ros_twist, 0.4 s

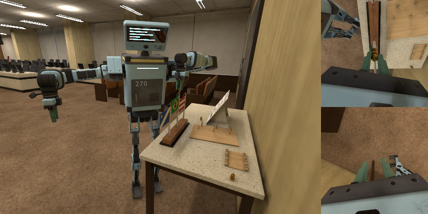R 356 -599 239, 0 0 -100, -100 -4 0, 38. L 295 184 362, 0 0 -100, 86 51 0, 20. Base. Camera 1283 -308 568, -90 32 -31, 33 94 2

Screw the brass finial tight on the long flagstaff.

right_twist: {linear: {x: 0.000, y: 0.000, z: 0.000}, angular: {x: 0.00, y: 0.00, z: 0.00}}
right_gripper: {position: 0.038}
left_twist: {linear: {x: 0.000, y: 0.000, z: 0.000}, angular: {x: -0.01, y: 0.00, z: 0.00}}
left_gripper: {position: 0.035}
cmd_vel: {linear: {x: 0.000, y: 0.000}, angular: {z: 0.000}}
